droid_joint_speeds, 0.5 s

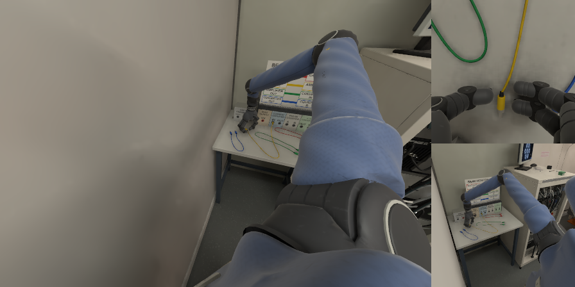R joints -52 119 14 78 -52 25 27, 688 -827 10, 0 1 -100, 23 97 1, 27, tips 0 -25 159, 15 24 160, -15 24 160. Torso joints 687. Base. Head -39 40. Camera 123 -63 662, 60 -47 -65, -62 -78 0

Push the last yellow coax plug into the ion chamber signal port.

[-0.01, 0.00, 0.00, 0.00, 0.01, -0.01, 0.00, 0.93, 0.000, 0.015, 0.000, 0.000, -0.018, 0.000, 0.000, -0.018, 0.000, 0.000, 0.000, 0.000, 0.000, 0.00, 0.00]
